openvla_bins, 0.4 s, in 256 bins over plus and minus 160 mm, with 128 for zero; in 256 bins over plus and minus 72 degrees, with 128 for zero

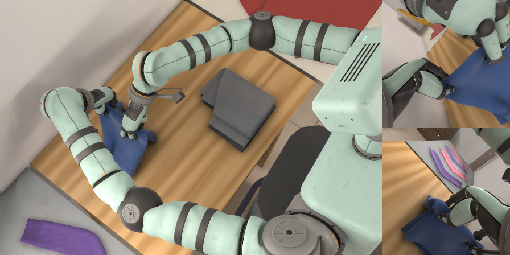R -138 12 1146, -1 38 93, -60 74 -31, 2, tips 13 33 103, 17 47 105, 0 47 104. L -215 -46 1169, -1 38 92, -60 74 -31, 2, tips 13 -33 103, 18 -47 105, 4 -49 105. Base. Camera 1177, 1 -38 -92

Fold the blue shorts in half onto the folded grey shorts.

130 121 112 128 128 128 0 128 128 128 128 128 128 128 128 128 130 122 113 128 128 128 0 128 128 128 128 128 128 128 128 128 128 128 128
